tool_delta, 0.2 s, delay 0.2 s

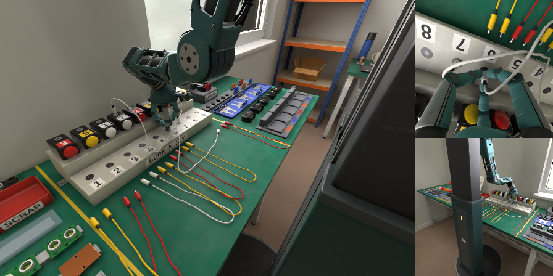R -146 370 611, 0 100 0, -71 0 -70, 10, tips 0 -11 151, 11 7 152, -13 8 151. Base. Camera 442, 1 58 82, 100 -2 0

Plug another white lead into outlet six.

R499500500500500500490t500502499i498498499m501500500 B500500500
